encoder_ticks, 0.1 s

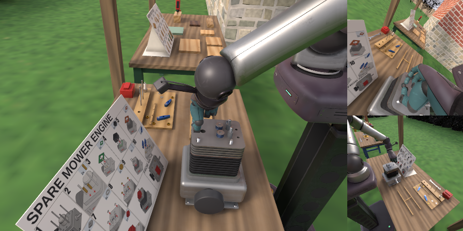R joints -78 55 -52 104 11 60 116, 408 164 236, 1 0 -100, -1 -100 0, 3, tips 18 34 107, 19 58 108, 6 45 63, -10 42 56, -22 42 51. Torso joints 784. Base. Camera 452 657 628, 3 -81 -59, -100 -6 3
1160,2668,1458,3230,2172,2726,3373,3,18,34,107,19,58,108,6,45,63,-10,42,56,-22,42,51,784,0,0,2048

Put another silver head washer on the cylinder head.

1131,2678,1473,3197,2190,2768,3411,0,18,39,104,19,53,105,6,45,63,-10,43,56,-22,42,51,784,0,0,2048
